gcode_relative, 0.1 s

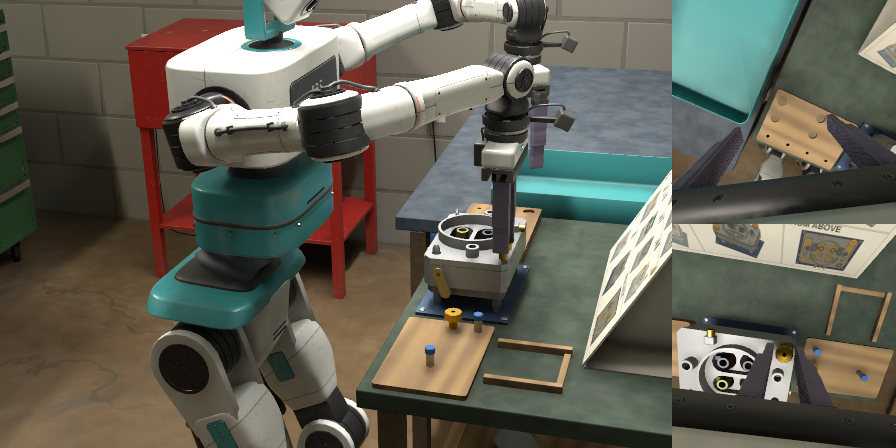R 498 -121 131, 0 0 -100, 4 -100 0, 32. L 442 260 148, 0 0 -100, 59 -81 0, 128. Base. Camera 826 -1628 794, -34 86 -38, 93 36 -4

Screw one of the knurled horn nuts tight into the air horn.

T1 G91 G1 X0.0 Y0.0 Z0.0 A0.0 B-0.2 C8.2 S32.0
